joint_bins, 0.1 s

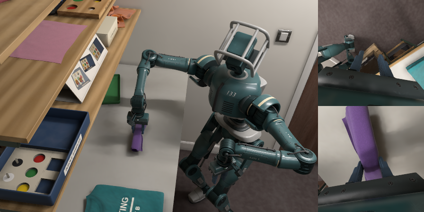R joints 102 42 -113 95 -82 74 1, 492 -214 921, 0 1 -100, 75 -66 0, 41. L joints 106 71 -101 120 96 -90 -50, 381 303 992, 1 -1 -100, 99 -15 1, 40. Torso joints 389. Base. Camera 1125 856 2166, -44 -62 -65, -83 56 3

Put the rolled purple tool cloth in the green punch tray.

131 139 128 130 128 132 119 73 128 128 128 128 128 128 128 92 128 128 128 128
